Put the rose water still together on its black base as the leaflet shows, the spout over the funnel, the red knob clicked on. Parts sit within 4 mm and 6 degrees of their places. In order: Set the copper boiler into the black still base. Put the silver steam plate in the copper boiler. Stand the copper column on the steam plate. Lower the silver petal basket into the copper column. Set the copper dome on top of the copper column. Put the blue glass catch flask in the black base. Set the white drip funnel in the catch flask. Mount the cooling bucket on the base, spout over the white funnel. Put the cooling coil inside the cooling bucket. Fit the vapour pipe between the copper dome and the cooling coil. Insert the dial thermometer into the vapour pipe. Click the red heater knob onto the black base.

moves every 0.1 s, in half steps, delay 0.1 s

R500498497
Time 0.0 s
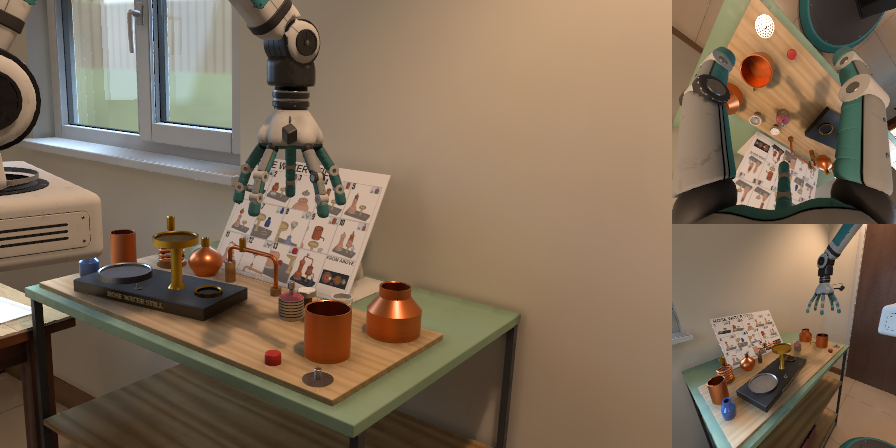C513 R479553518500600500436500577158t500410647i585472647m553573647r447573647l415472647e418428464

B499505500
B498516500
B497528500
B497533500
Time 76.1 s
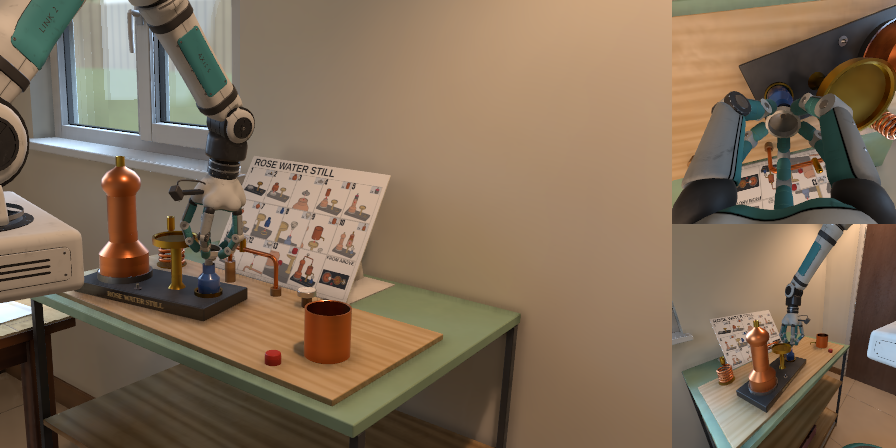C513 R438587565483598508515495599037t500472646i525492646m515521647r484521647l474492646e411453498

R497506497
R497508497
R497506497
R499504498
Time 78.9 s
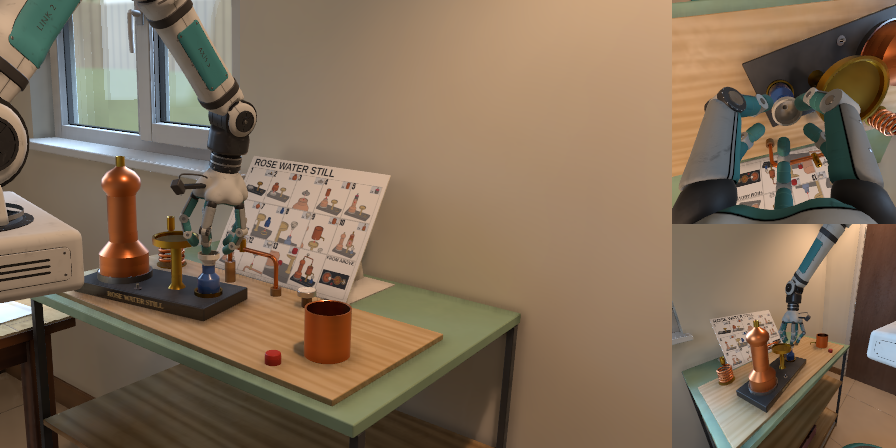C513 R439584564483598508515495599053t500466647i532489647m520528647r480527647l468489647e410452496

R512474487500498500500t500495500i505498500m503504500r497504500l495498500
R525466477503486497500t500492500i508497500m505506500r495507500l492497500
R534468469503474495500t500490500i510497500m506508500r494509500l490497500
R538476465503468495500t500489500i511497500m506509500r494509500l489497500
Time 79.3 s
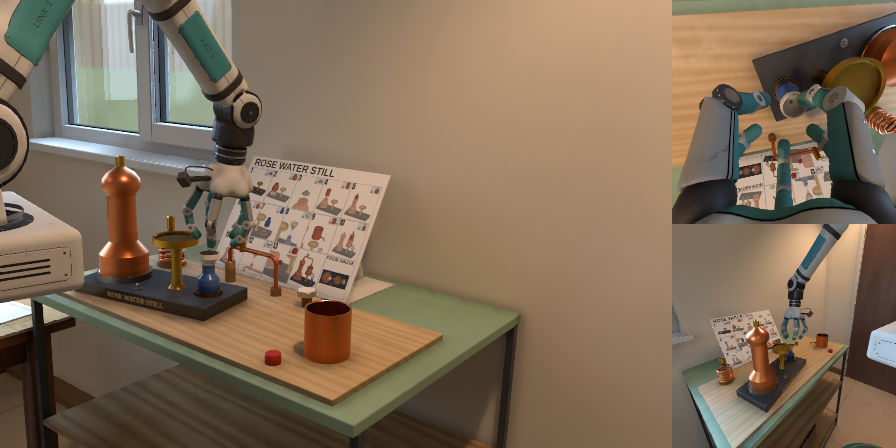C513 R443579561483598508508493599064t500460647i538487647m524532647r476532647l462488647e410450493

R538482465503464495500t500489500i511497500m507509500r493509500l489497500
R538488465503464495500t500489500i511496500m507510500r493509500l489496500
R539490462504464492500t500492500i508497500r495507500l492497500
R539490462504462492500l495498500
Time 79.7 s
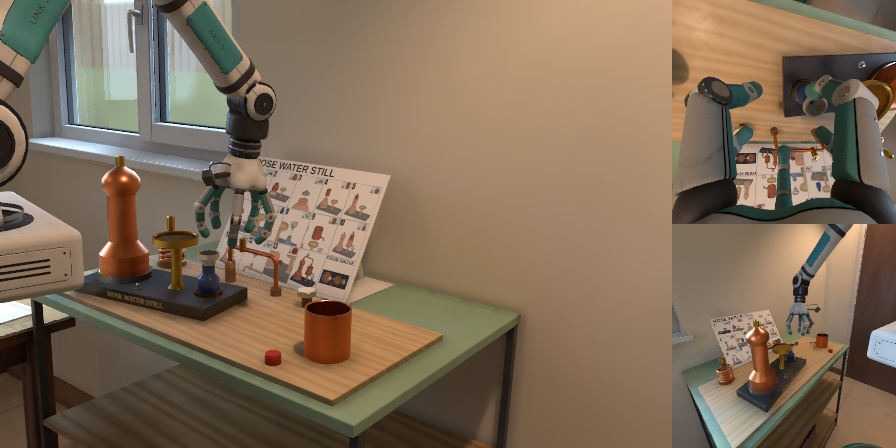C513 R451576554485599507482491598091t500446647i551484647m532543647r469543647l449484647e411448489

R539490462502462493500
R540492464503464495500
R540494464503464495500
R540496461502462493500
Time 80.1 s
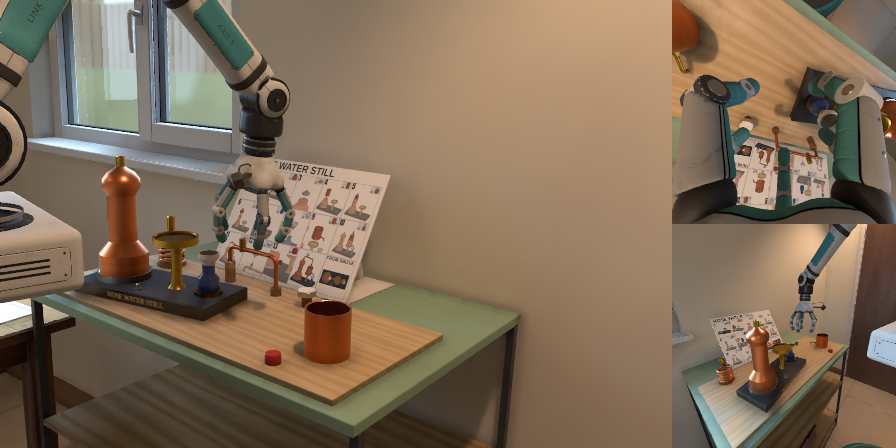C513 R460574547488599506455489589097t500443647i554483647m533546647r467545647l446483647e413447486

R540498461502462493500
R539502462500464494500
R539504462500464494500
R539508462500462494500
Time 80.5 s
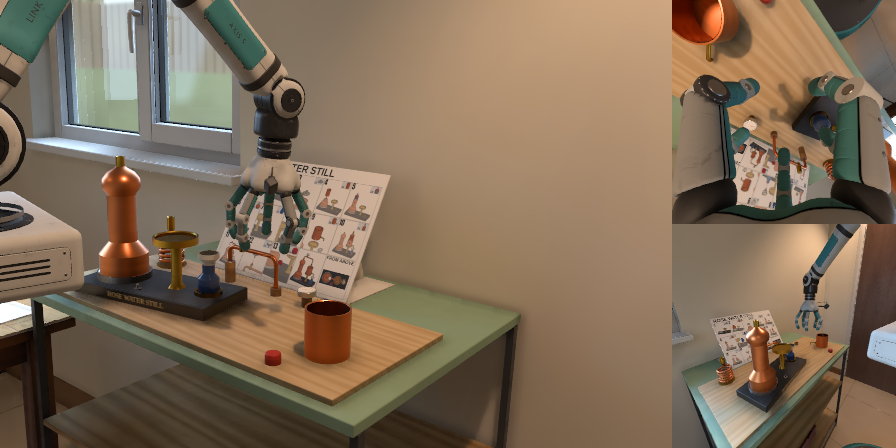C513 R468574539491600504432491573097t500443647i554483647m533546647r467545647l446482647e416447483

R537512463500462494500
R537514463500462494500
R537516463500464494500
R534516463500464494500
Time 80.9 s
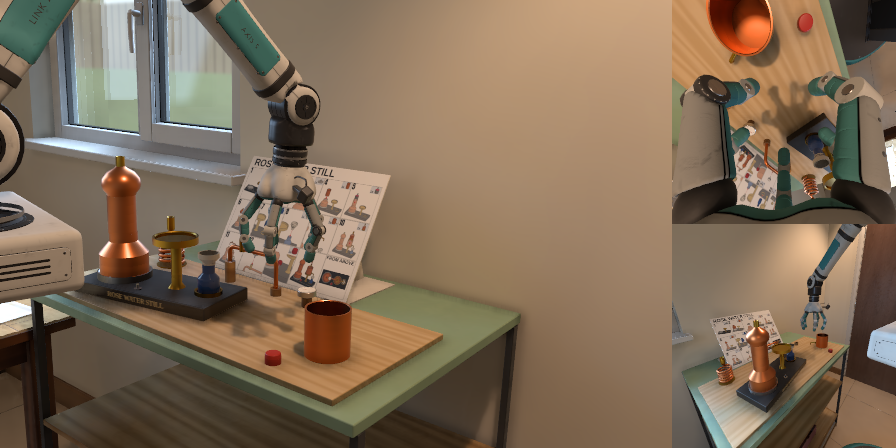C513 R477577532494600503414493551097t500443647i554483647m533546647r467545647l446482647e419449482

R534518463500462494500
R534518463500462494500
R534518463499464496500
R533518464499464496500
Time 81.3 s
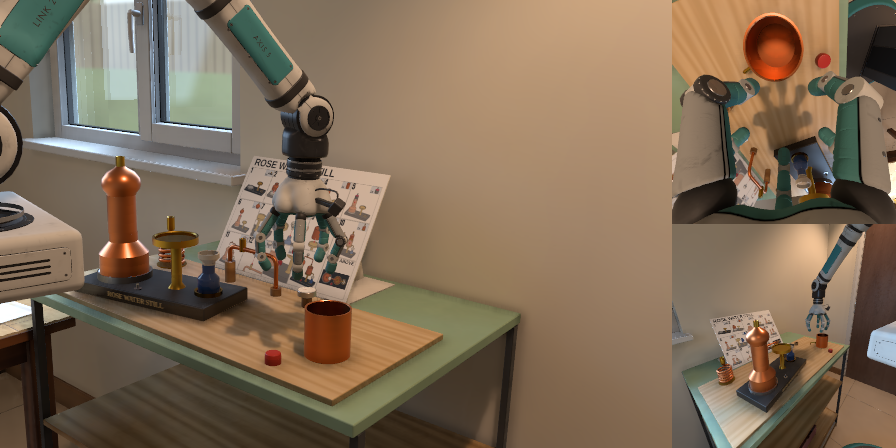C513 R484582525497600502403496525097t500443647i554483647m533546647r467545647l446482647e423450481

R534520466499462496500
R536522465499464496500
R536524462499470496500
R531524466500482497500
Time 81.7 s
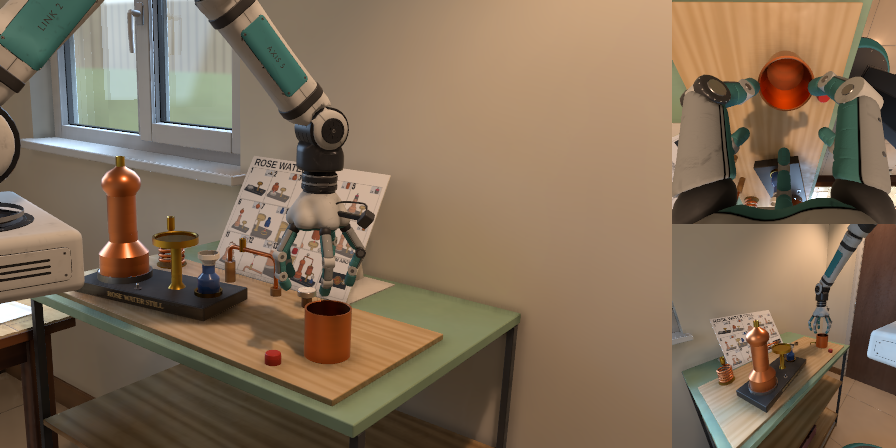C513 R492586518499600500400499499097t500443647i554483647m533546647r467545647l446482647e428453480

R524522472
R514516483
R506508492
hold
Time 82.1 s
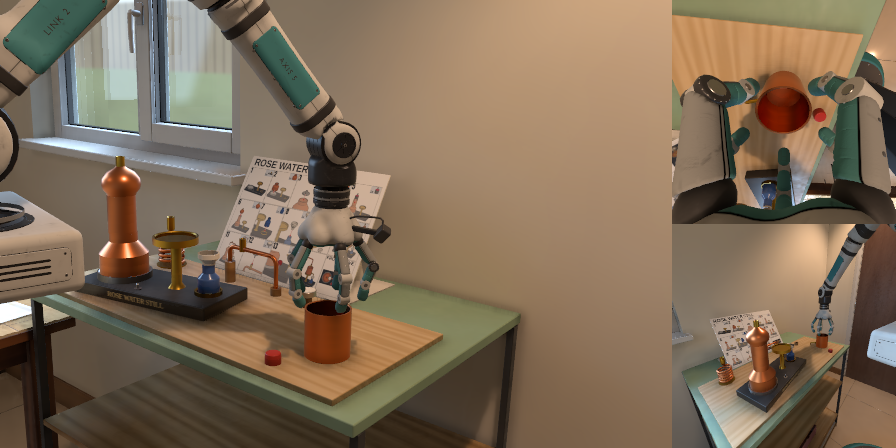C513 R497591513500600500400500494097t500443647i554483647m533546647r467545647l446482647e433456479

hold
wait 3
R497500500
hold
hold
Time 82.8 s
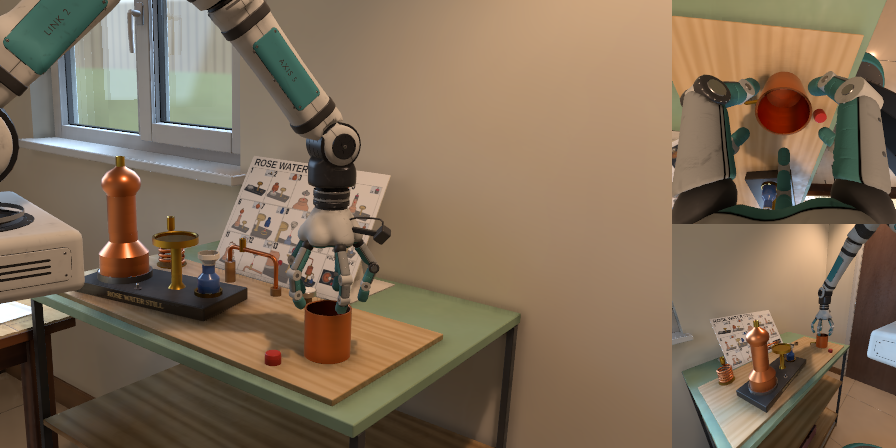C513 R497591513500600500400500494097t500443647i554483647m533546647r467545647l446482647e433456479

hold
R499510498t500504500i497501500m498497500r502497500l503501500
R499522498t500505500i495502500m497496500r503496500l505502500
R499534498t500505500
R499540498t500505500i495502500m497496500r503496500l505502500
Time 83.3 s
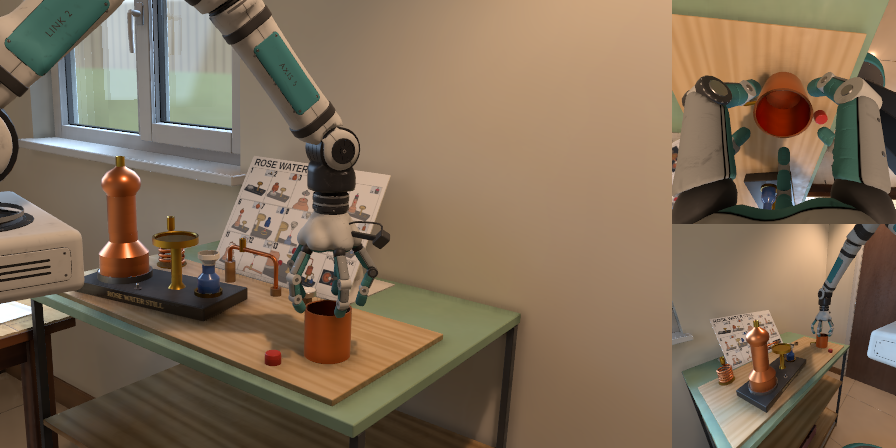C513 R496594513500600500400500494092t500446647i552483647m532544647r468544647l448483647e435457480

R499536498t500505500i495501500m497496500r503496500l505501500
R500524497t500505500i495501500m497495500r503496500l505501500
Rt500505500i495501500m496495500r503496500l505502500
Rt500502500i495502500m496495500r503495500l505502500
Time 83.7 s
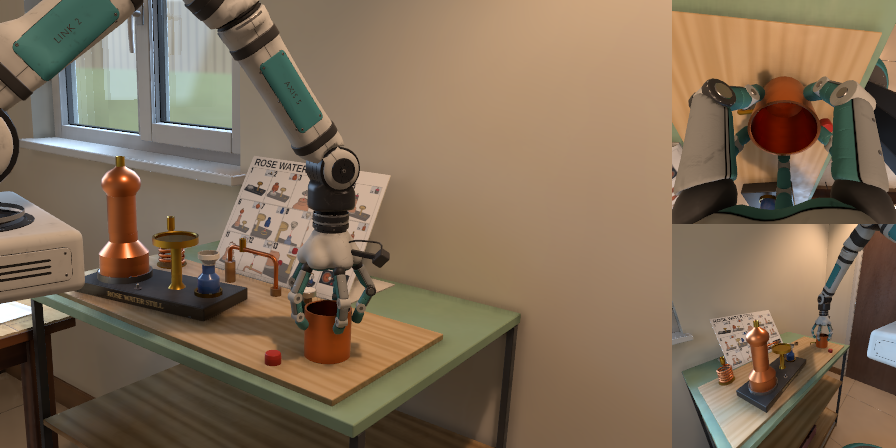C513 R497601513500600500400500494081t500452647i546485647m529539647r471539647l454485647e438461482

Rt500500499i499501500m496495500r503495500l501501500
Rt500505499i495502499m496495498r504495499l506502499
R499500498t500513497i485505496m491487495r509488496l516505496
Rt500519495i476508492m486480491r515481492l525508492
Rt500520494i475508491m484478491r516479491l526509491
Ri475508491
R499496498
R497484500
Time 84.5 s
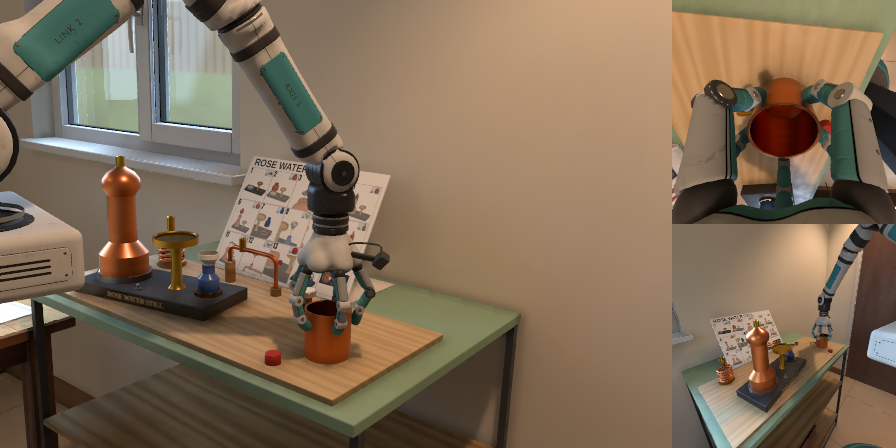C513 R497601513500600500400500494074t500455646i543486646m526536647r474536647l457486647e438461482

R491468502500502500500
R479450510500508500500
R464440520500516500500
R454440526500526500500
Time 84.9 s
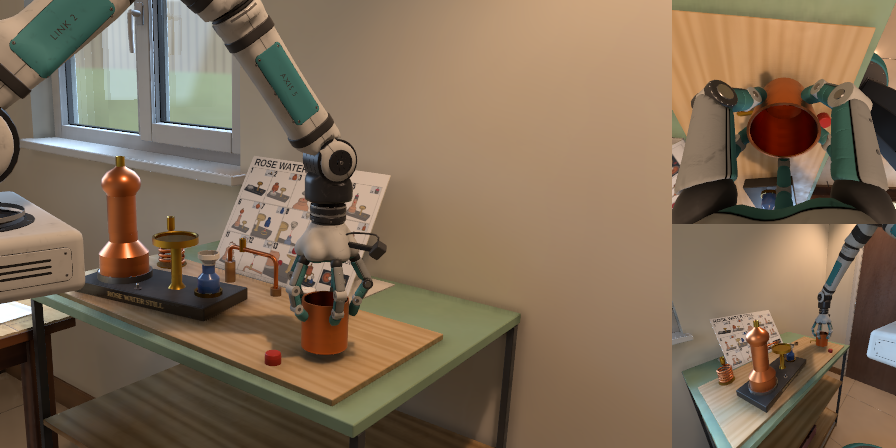C513 R495596514500600500400500496074t500455646i543486646m526536647r474536647l457486647e435458481

R445448528500534500500
R443454532500538500500
R443458535500538500500
R443460535501538502500
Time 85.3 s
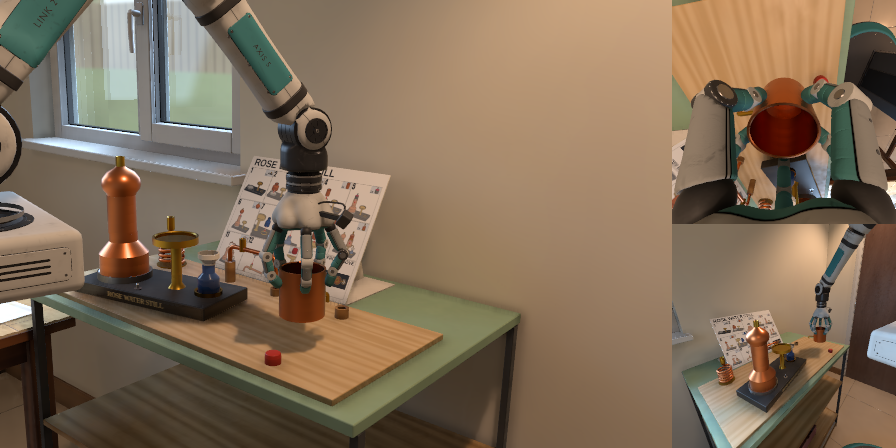C513 R484585520501600500402500519074t500455646i543486646m526536647r474536647l457486647e424450480

R443460535500536503500
R446460538500536500500
R444462539500538500500
R446464541501538502500i475507492m485478491
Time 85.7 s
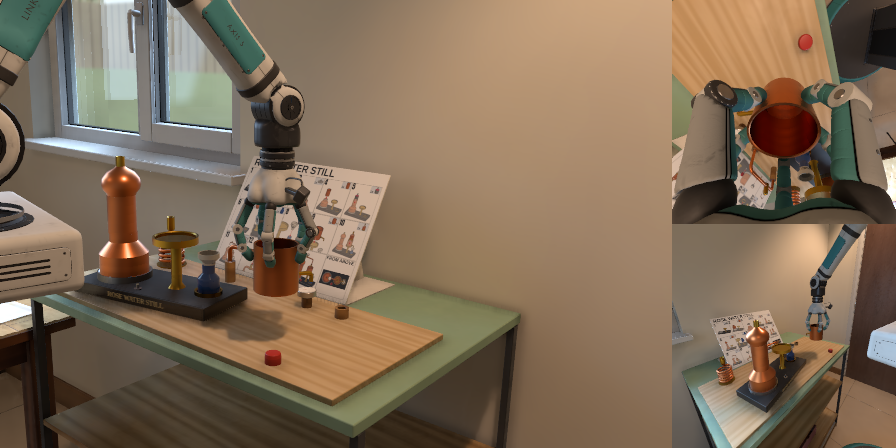C513 R472577529500600500411501545074t500455646i543486646m526536647r474536647l457486647e414446479

R447464542501538502500
R447466542501538502500
R447468542501536502500
R445468544500536500500
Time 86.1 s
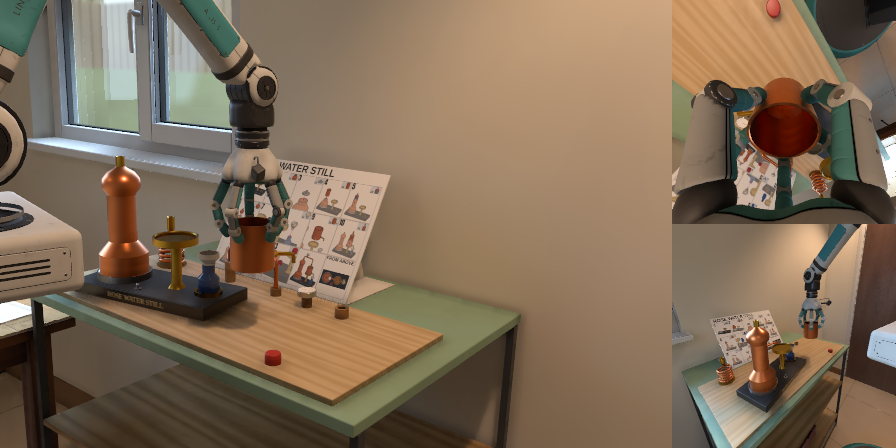C513 R460570538500600500427500568074t500455646i543486646m526536647r474536647l457486647e407443479

R445470544500538500500
R444474545501538502500
R445476546501536502500
R444478545501536502500
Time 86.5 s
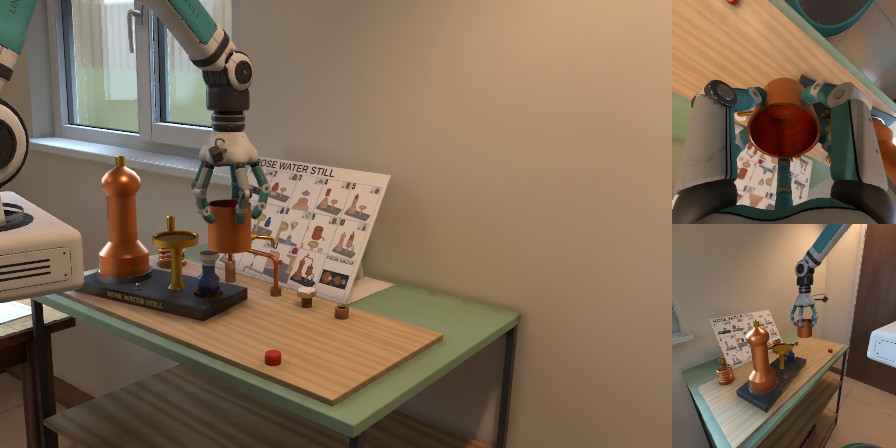C513 R448564548500600500449500586074t500455646i543486646m526536647r474536647l457486647e402442480

R442480546501538502500
R442482546500538500500
R443484548500538500500
R444488548501536502500
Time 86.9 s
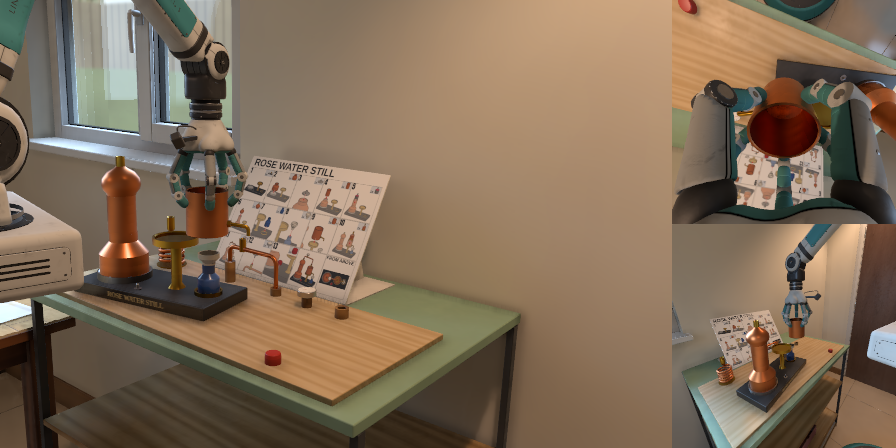C513 R436560558500600500474501597074t500455646i543486646m526536647r474536647l457486647e398442482

R444492548501536502500
R443498548501532502500
R445508544501524502500
R459518532502514499500
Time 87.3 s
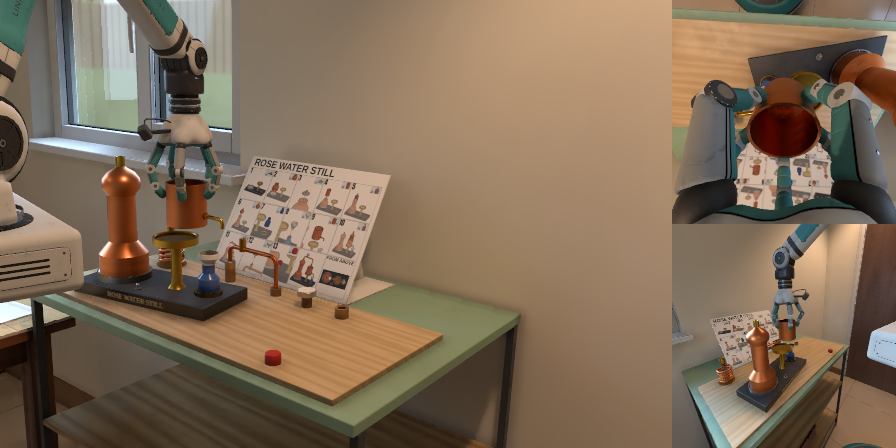C513 R424559569500600500500500600074t500455646i543486646m526536647r474536647l457486647e395443487

R474524519
R488516508501500502500
R497508500
hold
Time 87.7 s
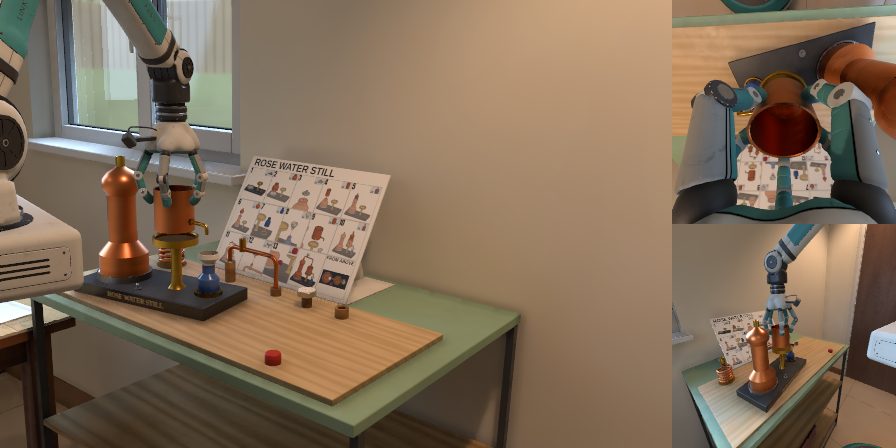C513 R417564575500600500506500600074t500455646i543486646m526536647r474536647l457486647e394446492

hold
hold
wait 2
R500498494
hold
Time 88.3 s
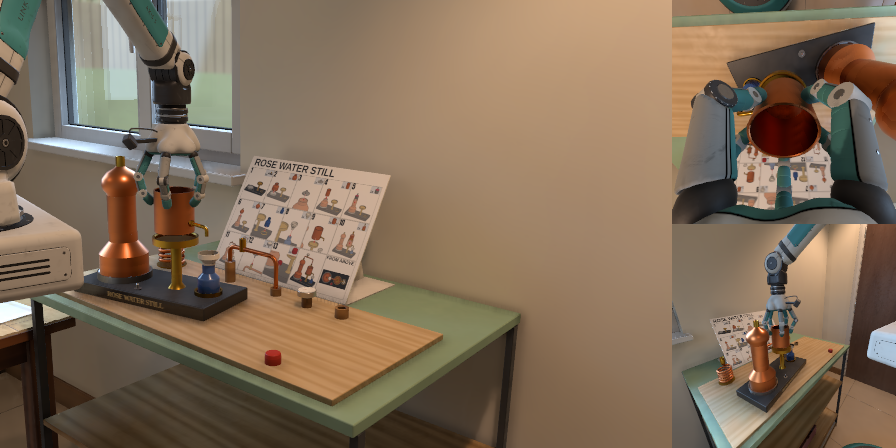C513 R418564575500600500506500600074t500455646i543486646m526536647r474536647l457486647e394446493

hold
Rt500518495i475506492r514479491l525507491
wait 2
R500500497
R500504497502498499500
R500508497
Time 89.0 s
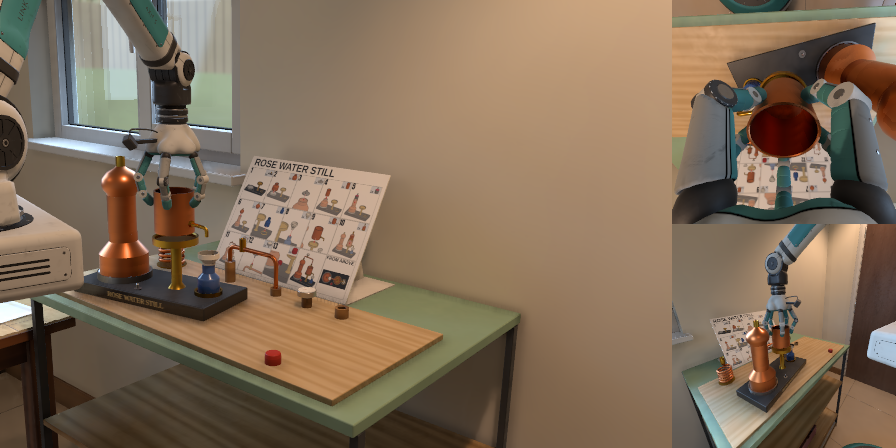C513 R418565575500600500506500600073t500455646i543486646m526536647r474535646l458486647e395446493

R500508497
R500508497
R500508497
R499508496
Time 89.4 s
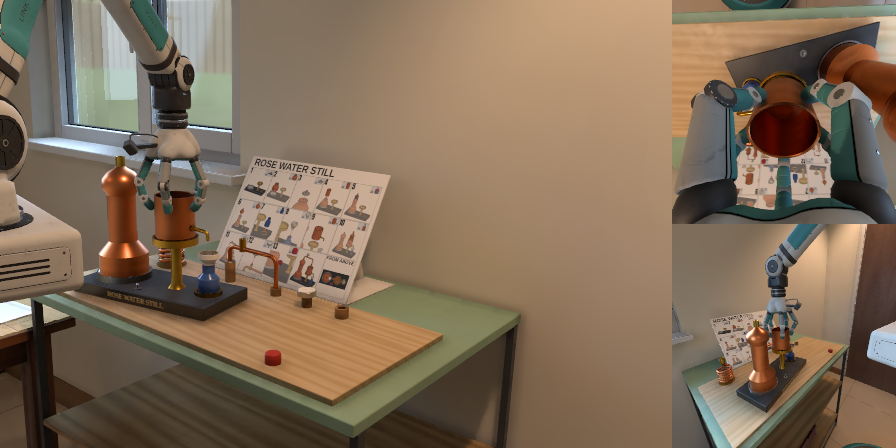C513 R418567575500600500505500600073t500455646i543486646m526536647r474535646l458486647e395446493

R499506496
hold
R500498497
hold
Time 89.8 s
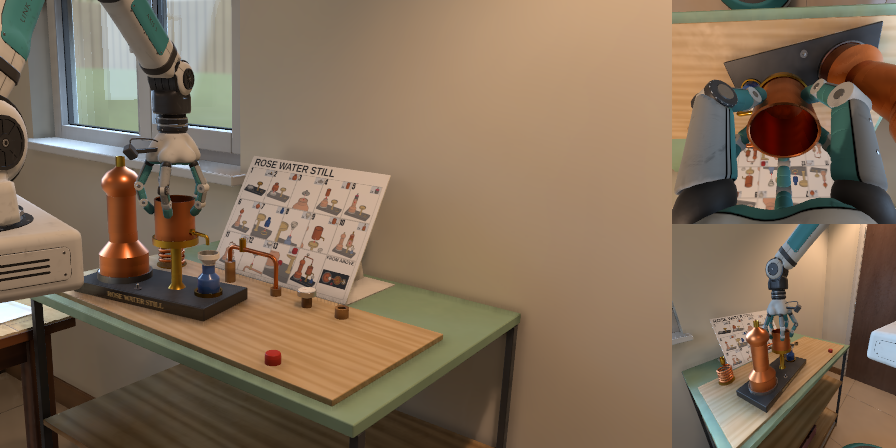C513 R418569575500600500505500600073t500455646i543486646m526536647r474535646l458486647e395447494

hold
Rt500510497i486504496m492488496r508488496l514505496
Rt500501500i499500500m499499500r501499500l501500500
Rt500499500i501500500m500501500r500501500l499500500
hold
Rt500499500m500500499r499500500
R500500497i500499500m501500500r499500500l499500500
Rt500496500i504498500m502503500r497503500l496498500
Rt500492500i508497500m505508500r494508500l491497500
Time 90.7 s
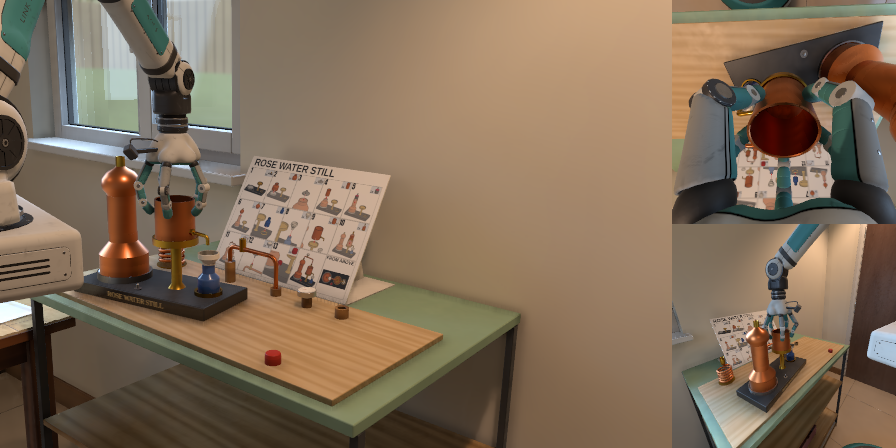C513 R418569575500600500505500600079t500452647i545485647m528538647r472538647l455485647e395447494

Rt500492500i509498500m505508500
Rt500495500i505499500m504505500r497505500
Rm501502500l498500500
hold
R499490496
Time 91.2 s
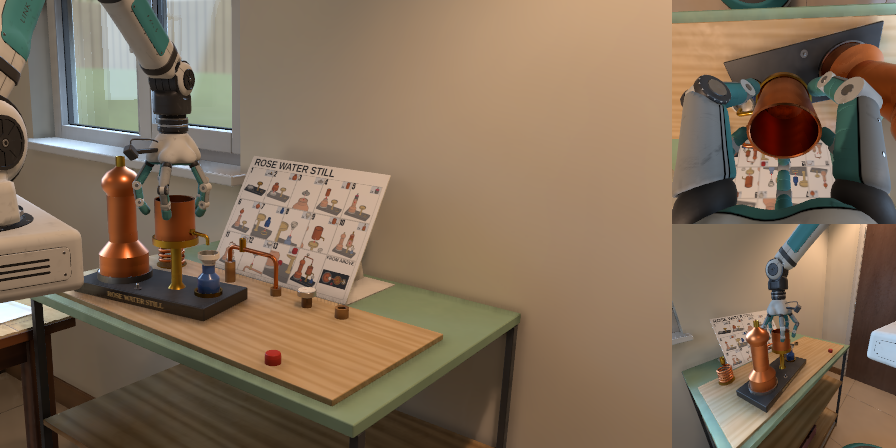C513 R418569575500600500505500600096t500444647i553483647m533545647r467545647l447482647e395447494

R499474496
R500462497
R500458497
R500464497
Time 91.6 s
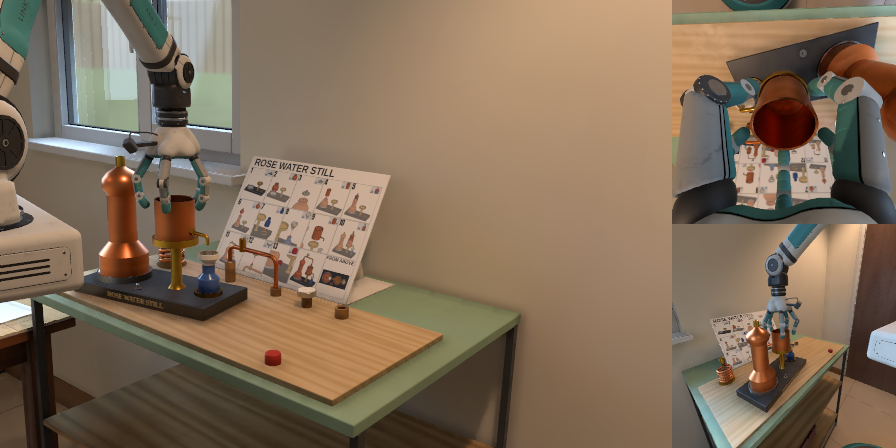C513 R418565575500600501505499600096t500444647i553483647m533545647r467545647l447483647e394446492

hold
hold
hold
hold
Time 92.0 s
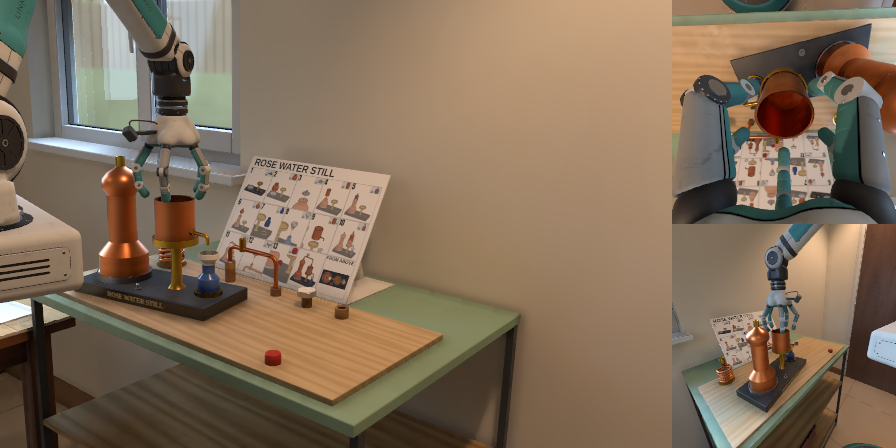C513 R418561575500600500505499600096t500444647i553483647m533545647r467545647l447483647e394445490

R500486500t500503500i497501500m498497500r502498500l503501500
R501474510t500507500i494502500m496494500r504495500l506502500
R503472534t500510500i491503500m494492500r506492500l509503500
R505478559t500511500i489504500m494491500r507491500l511504500
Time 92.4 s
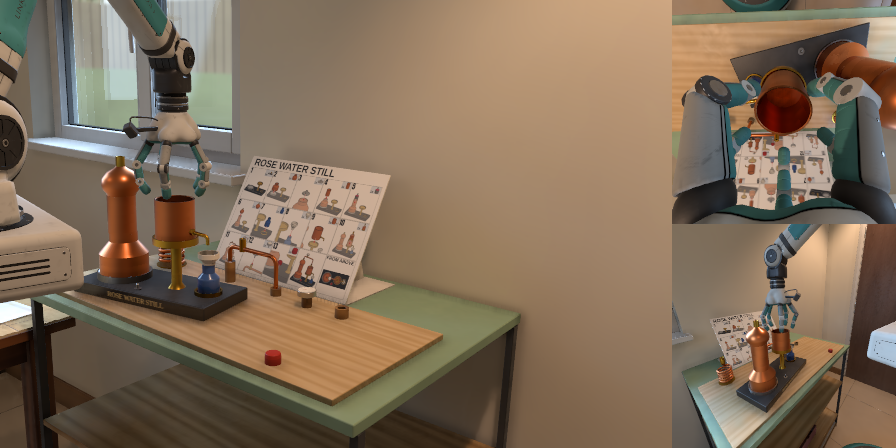C513 R418558576500600501505499600091t500447647i551483647m531543647r469543647l449483647e394444490

R508490580t500511500i489504500m493491500r507490500l511504500
R509500594t500511500i489504500m493490500r507490500l512504500
R505510598t500511500i489504500m493490500r507490500l511504500
R499518598t500511500i488504500m493490500r507490500l511504500
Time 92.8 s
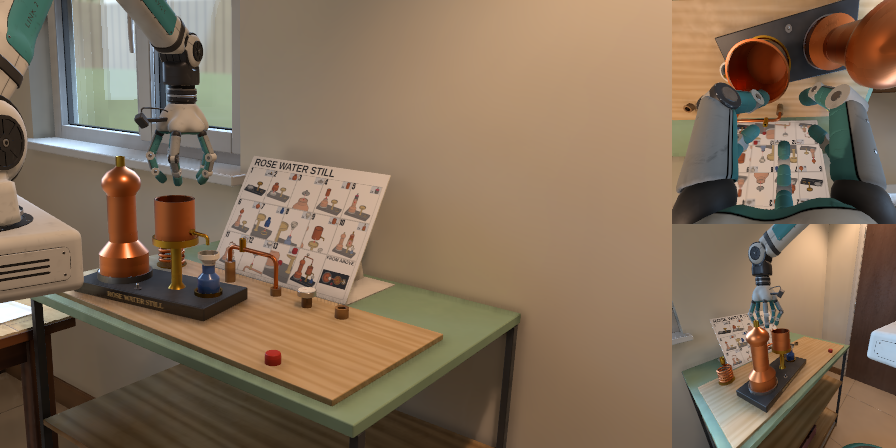C513 R420556592500600500505500600063t500461647i538488647m523532647r477532647l462488647e396451502

R487526593t500505500i495502500m497495500r504495500l506502500
R476532589t500505500i495502500m496495500r504495500l506502500
R462540582t500503499i496501498m497496498r503496498l505501498
R453546574t500508497i488503495m493490495r507490495l512503495
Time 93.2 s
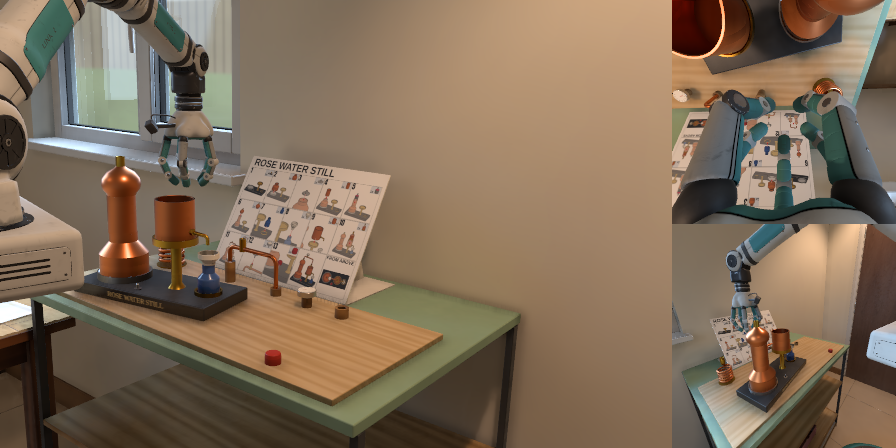C513 R417561613500600500505500600043t500470647i529491647m517524647r483524647l472491647e397466518

R447550568t500502500i498500500m499499500r500499500l501500500
R449552564t500504499i494502498m496495498r504495498l506502498
R454550557500500500500t500498501i504499502m503504502r497504502l496499502
R461544546t500498501
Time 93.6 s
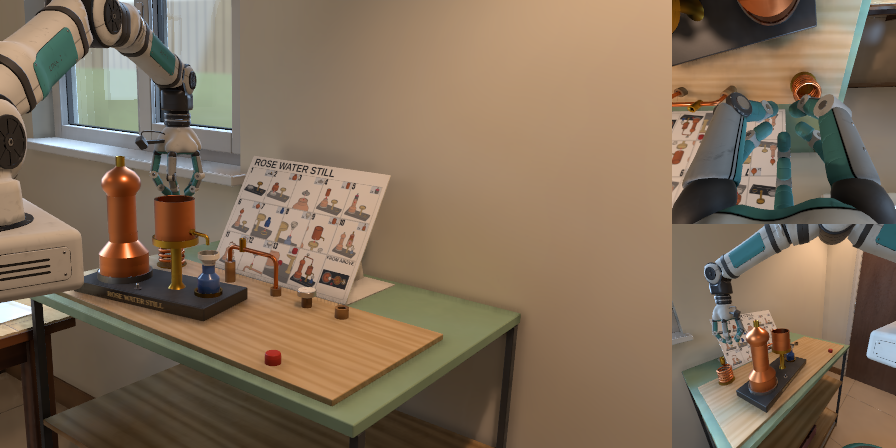C513 R407572629500600500505500600031t500475646i523492645m513519645r486518645l478493645e393483530

R472536532
R481528518
R491518508i500500501
R496508501
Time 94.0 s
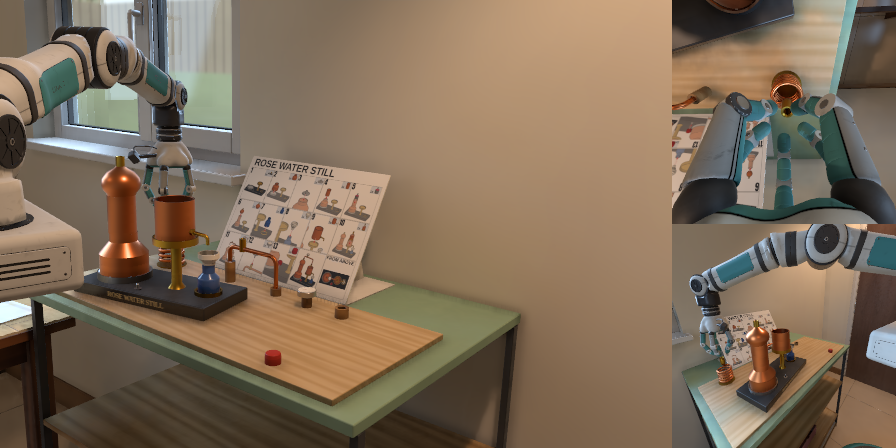C513 R400581637500600499505501600037t500473646i525492646m516522646r485521646l475492646e391498537

hold
hold
hold
R500508497t500503500i496501500m499498500r502498500l503501500
R500522497t500505500i495502500m498497500r502497500l504501500
